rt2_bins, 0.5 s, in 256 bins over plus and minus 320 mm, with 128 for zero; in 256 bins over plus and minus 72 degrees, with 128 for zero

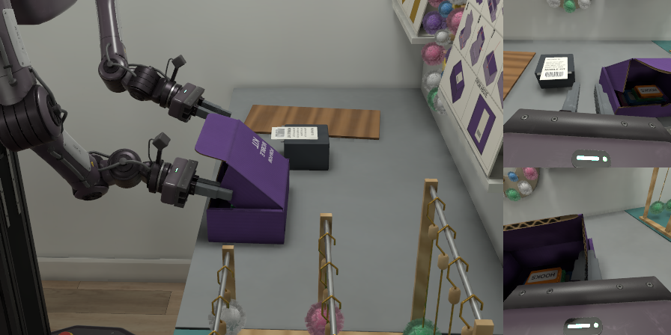R 441 -72 108, 98 -2 -22, -3 -100 -5, 2. L 394 229 147, 93 -11 -35, -13 -99 -2, 24. Base. Camera 635 -1276 767, -11 89 -44, 99 11 -2

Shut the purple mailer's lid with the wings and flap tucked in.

0 128 128 128 128 128 128 255 130 130 148 139 165 78 23 128 128 128
